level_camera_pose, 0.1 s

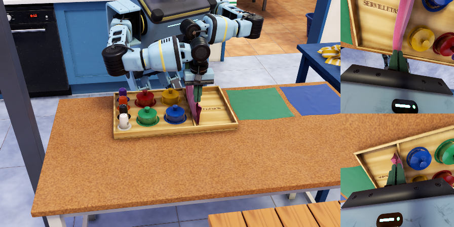R 107 705 1130, 0 100 -1, -99 0 -12, 2. L 82 706 1329, 0 100 -1, -99 0 -11, 2. Base. Camera 838, 0 57 82, 100 0 0
R527676532500600499401500488002 L520676582500600499401500489002 B500500500

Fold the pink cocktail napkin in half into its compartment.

R527676532500600499401500488003 L521676582500600500401500489003
